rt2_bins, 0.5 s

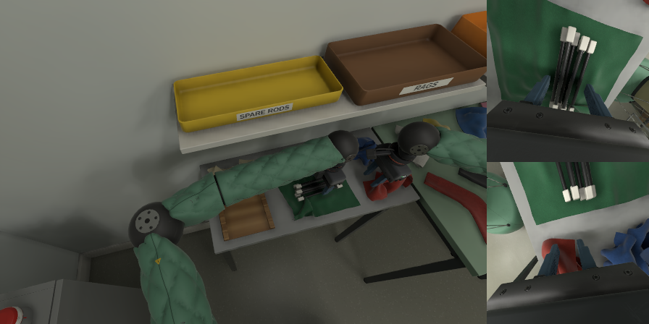R 678 -267 58, 0 14 -99, 100 4 0, 35. L 710 -103 38, 0 0 -100, -100 -10 0, 66. Base. Camera 417 211 748, 52 -9 -85, -21 -98 -3

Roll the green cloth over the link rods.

0 128 128 128 128 128 128 175 128 129 112 128 128 128 101 128 128 128
